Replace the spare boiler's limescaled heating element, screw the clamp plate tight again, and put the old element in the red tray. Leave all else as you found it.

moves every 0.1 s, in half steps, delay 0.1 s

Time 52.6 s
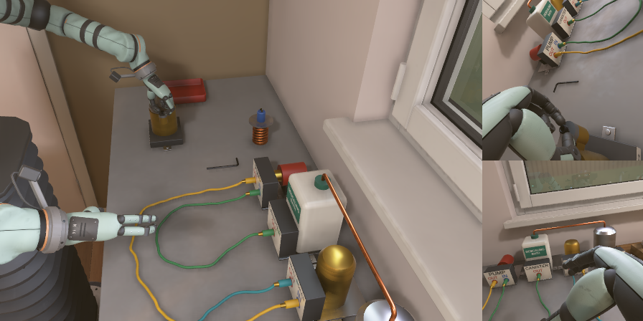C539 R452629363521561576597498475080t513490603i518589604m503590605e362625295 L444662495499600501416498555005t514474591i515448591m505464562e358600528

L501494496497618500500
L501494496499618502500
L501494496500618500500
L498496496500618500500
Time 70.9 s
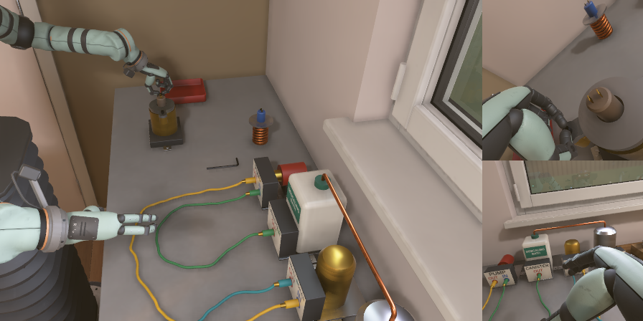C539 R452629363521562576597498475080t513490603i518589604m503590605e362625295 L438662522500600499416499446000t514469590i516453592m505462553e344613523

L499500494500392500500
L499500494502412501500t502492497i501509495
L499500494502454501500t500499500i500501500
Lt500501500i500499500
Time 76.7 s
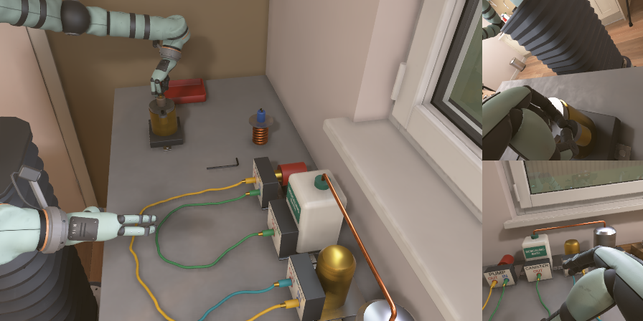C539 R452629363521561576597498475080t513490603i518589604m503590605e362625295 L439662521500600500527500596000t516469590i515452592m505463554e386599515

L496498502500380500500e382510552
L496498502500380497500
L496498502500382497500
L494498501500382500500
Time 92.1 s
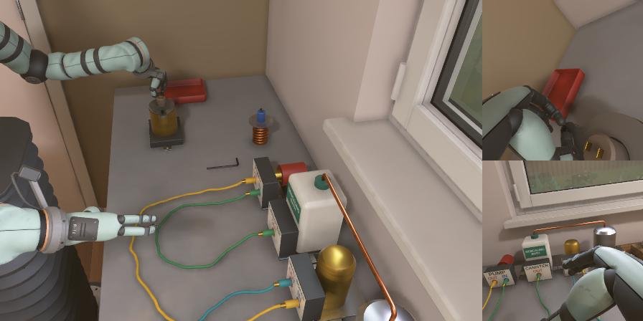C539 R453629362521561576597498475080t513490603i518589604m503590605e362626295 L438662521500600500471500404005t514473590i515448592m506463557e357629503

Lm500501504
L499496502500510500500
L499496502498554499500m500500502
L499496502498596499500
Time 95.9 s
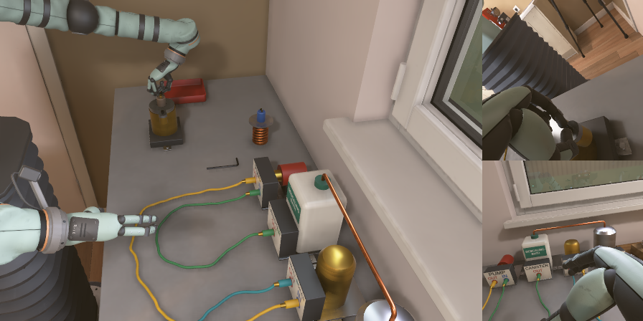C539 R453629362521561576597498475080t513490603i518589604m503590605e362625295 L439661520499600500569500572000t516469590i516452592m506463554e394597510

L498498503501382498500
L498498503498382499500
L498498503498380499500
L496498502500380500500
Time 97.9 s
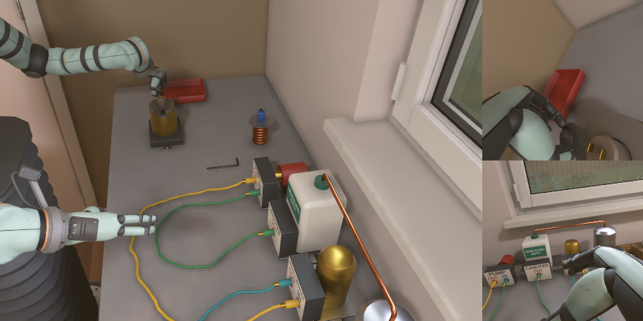C539 R452629363521561576597498475080t513490603i518589604m503590605e362625295 L438661521500600500471500404001t514470590i515451593m506462552e356627507

Lt500502500
Li499498499m500501504
Lm500502506
Lt501501501m500501507
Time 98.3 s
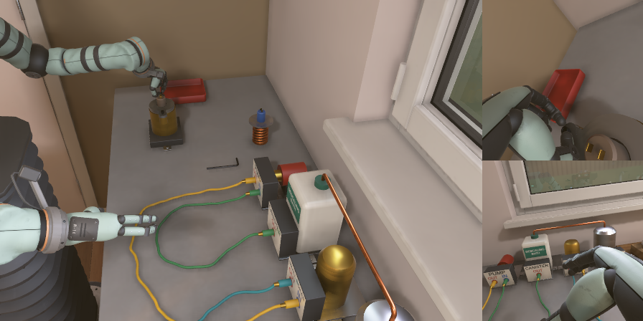C539 R453629362521561576597498475080t513490603i518589604m503590605e362625295 L438661521500600500471500404005t514472590i515448592m506463555e357627507

Lm500500505
Lm500499504
hold
hold
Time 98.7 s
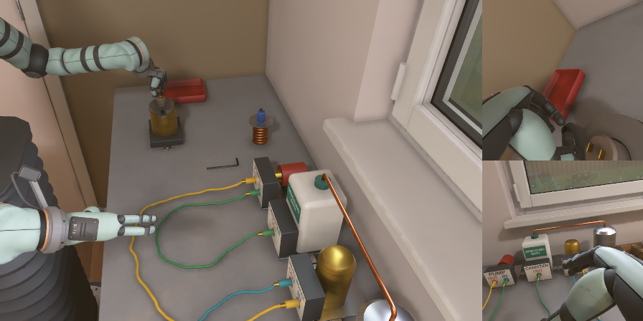C539 R453629363521561576597498475080t513490603i518589604m503590605e362625295 L438661521500600500471500404006t515473591i515447592m506463561e356627507

L499498502499548502500
L499498502499598502500
L497496500500618500500
L497496500498620499500
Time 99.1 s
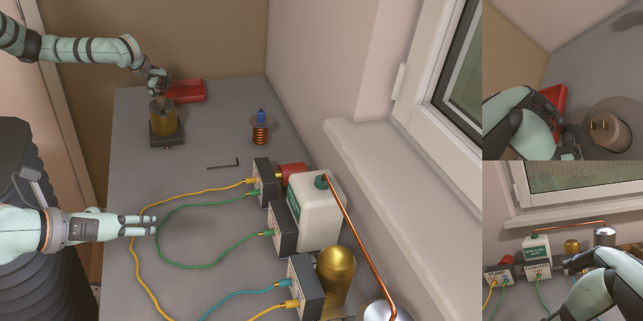C539 R453629362521561576597498475080t513490603i518589604m503590605e362625295 L438661521499600500431500427006t515473591i515447592m506463562e350620516

L500498500497618500500
L501496498497616500500
L502494501498608499500
L502492507498600499500
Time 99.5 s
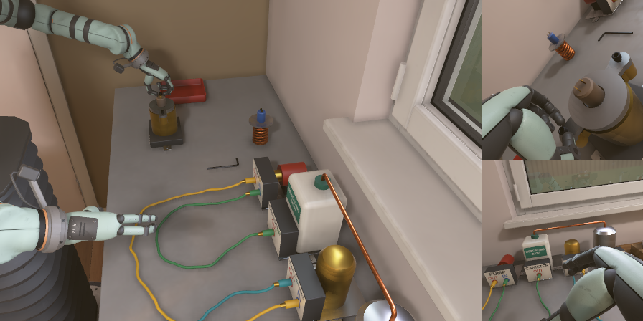C539 R452629363521561576597498475080t513490603i518589604m503590605e362625295 L438662521498600501400498506006t515473591i515447592m506463562e345601529

L502492504498602499500
L501494498496610499500
L501496496496618499500
L502494494498620499500
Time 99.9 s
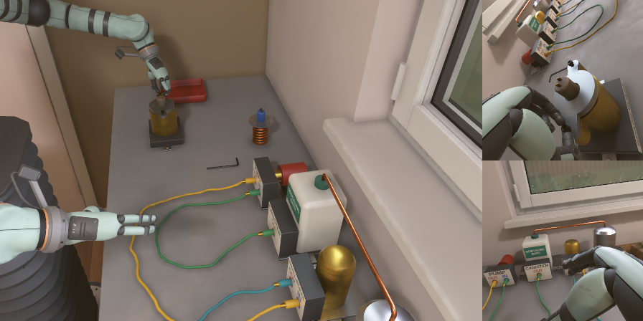C539 R452629363521562576597498475080t513490603i518589604m503590605e362625295 L438662522499600500435499576006t515473591i515447592m506463562e354599530

L502496494500618500500
L499496494502618501500
L498494496502620501500
L498494496502618501500
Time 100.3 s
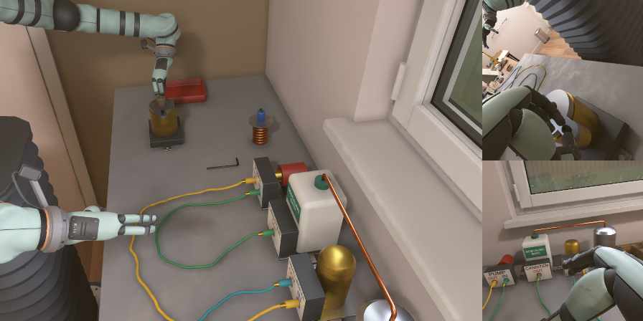C539 R453629363521562576597498475080t513490603i518589604m503590605e362625295 L439662521501600499519501598006t515473591i515447592m506463562e378599521

L498496496504618501500
L497496498504620501500
L496496499503592502500t500495500i501505500e525494479
L497496500503544502500
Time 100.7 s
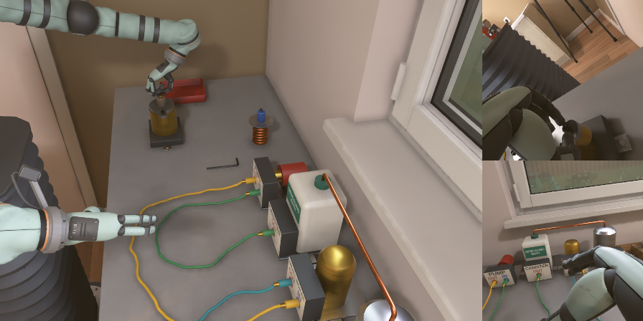C539 R453629362521561576597498475080t513490603i518589604m503590605e362625295 L439661520501600499587500549005t515473591i515448592m506463562e394597510

Li501505500
L497496500t500497500i500500499
Lt500499499i500504498
Lt501493495i502509494m500500498
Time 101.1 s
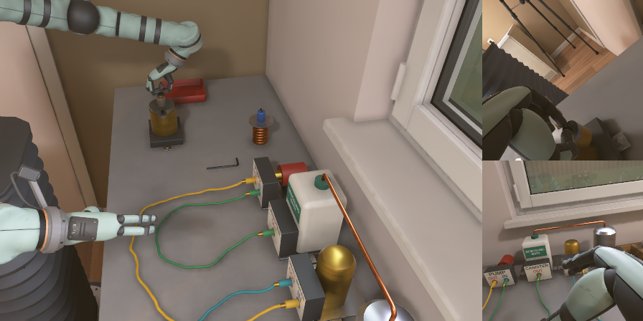C539 R452629363521561576597498475080t513490603i518589604m503590605e362625295 L439661521500600500592500539000t515469591i515450592m506463562e395596509

Lt502489492i503513492m500500497
Li502513492
Lt501489493m500500497
Lt501488493i503514492
Lm500500497
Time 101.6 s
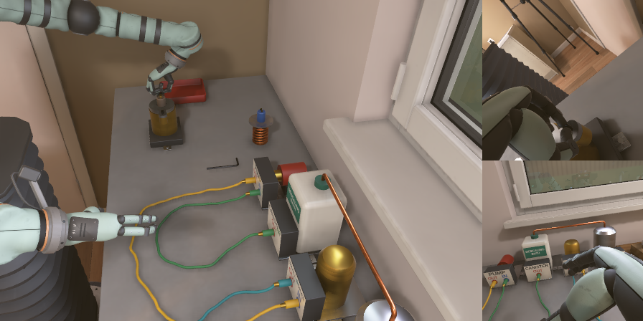C539 R452629362521561576597498475080t513490603i518589604m503590605e362625295 L439661520500600500592500539000t516468590i516451591m506463559e395596509

Li502514491
hold
L499498502500474500500m500500498
L499498502500426500500
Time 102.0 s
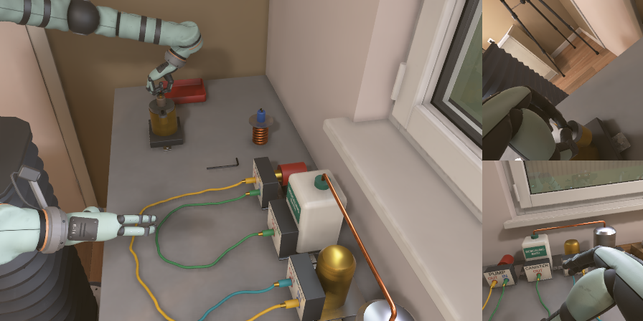C539 R452629362521561576597498475080t513490603i518589604m503590605e362625295 L439661520500600500592500539000t515468590i515452592m506463556e395596509

L499498502501394498500
L498498503501384498500m500499498
L498498503500380500500
L498498503498380499500
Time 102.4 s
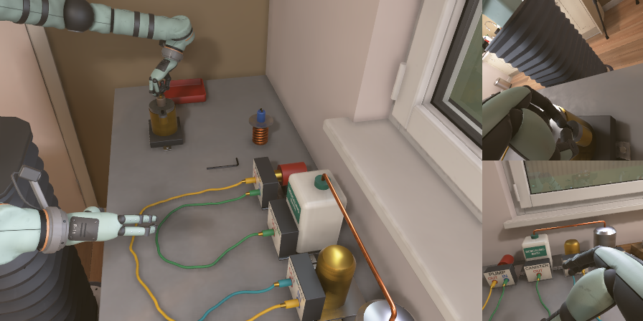C539 R453629363521561576597498475080t513490603i518589604m503590605e362625295 L439661521500600501546499589000t515469590i515452592m506463554e388597516

L496498502498380499500
L496498502500382500500
L496498502500382500500e392488540
L496498502501380498500
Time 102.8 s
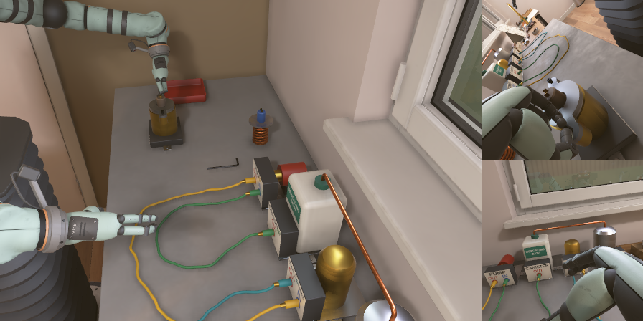C539 R452629363521561576597498475080t513490603i518589604m503590605e362625295 L439661521499600501459499591000t515469590i515452592m506462553e365599527

L494498501501386498500
L496498499500400497500
L496500495498408496500e463502503
L496500492497404498500e462562477
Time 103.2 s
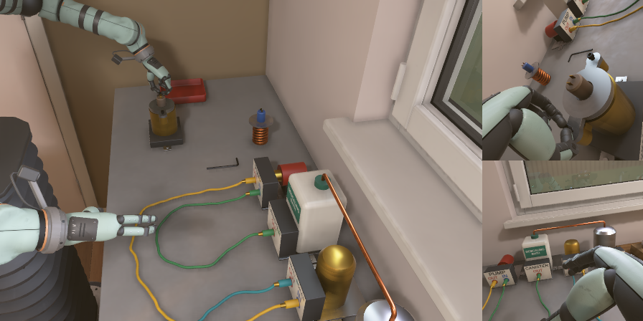C539 R452629362521561576597498475080t513490603i518589604m503590605e362626295 L438661522498600501405498531000t515469590i515452591m506462553e350592533

L498498493498392499500e474590461
L498498496501382498500
L498498496504380498500
L499498494504380498500
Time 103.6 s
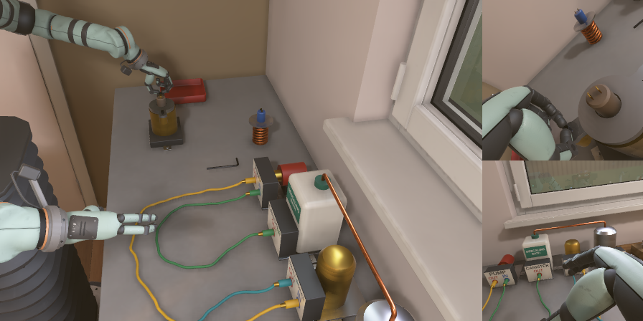C539 R452629363521562576597498475080t513490603i518589604m503590605e362625295 L438661522499600499411498454000t515469590i515452592m506462553e345607526

L501498496501384498500t501489494i502512493
L501498496501422498500t501495498i501505497
L501498496502468501500t501500500i499500500
Lt501501500i499499500
